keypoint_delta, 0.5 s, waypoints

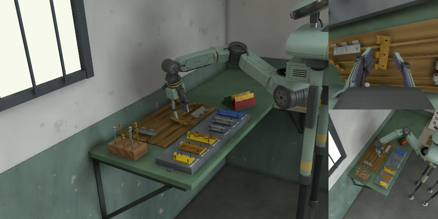R 35 692 1637, 14 98 11, -70 18 -70, 55. Base. Camera 768, -2 38 92, 100 6 0

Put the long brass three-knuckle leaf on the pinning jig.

R496509512504501496494500507 B500500500
